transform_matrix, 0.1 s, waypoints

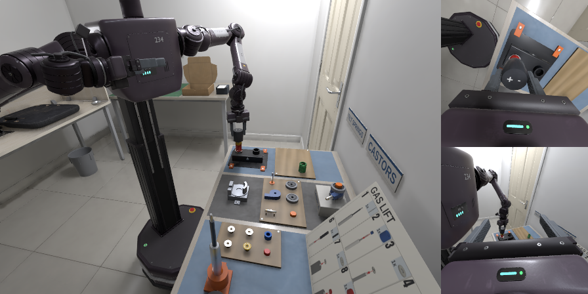R 310 -119 569, -2 100 -7, 97 4 23, 110. L 227 356 152, 0 0 -100, 63 78 0, 53. Base. Camera 894 -436 658, -62 61 -49, 72 69 -6
right matrix: -0.232 0.972 -0.021 0.310 0.064 0.036 0.997 -0.119 0.971 0.231 -0.070 0.569; gripper: 0.110
left matrix: -0.775 0.632 -0.001 0.227 0.632 0.775 0.002 0.356 0.002 0.001 -1.000 0.152; gripper: 0.053
base: 0.000 0.000 0.000

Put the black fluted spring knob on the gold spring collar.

right matrix: -0.233 0.972 -0.021 0.311 0.063 0.036 0.997 -0.119 0.970 0.231 -0.070 0.569
left matrix: -0.775 0.632 -0.001 0.228 0.632 0.775 0.002 0.356 0.002 0.001 -1.000 0.147; gripper: 0.043
base: 0.000 0.000 -0.001
